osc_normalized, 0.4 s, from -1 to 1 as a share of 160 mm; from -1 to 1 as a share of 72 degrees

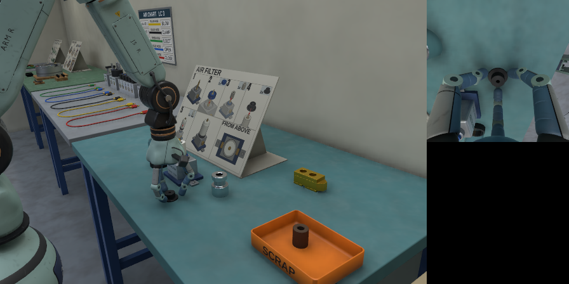R 330 7 20, 0 0 -100, -88 48 0, 42, tips 0 -29 147, 25 15 147, -25 15 146. Base. Camera 19 -712 439, 50 79 -35, 83 -55 -6

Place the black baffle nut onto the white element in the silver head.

[0.000, 0.000, 0.000, 0.000, 0.000, 0.000, 0.56, 0.000, 0.037, 0.000, -0.024, -0.020, 0.001, 0.023, -0.012, 0.001, 0.000, 0.000, 0.000]
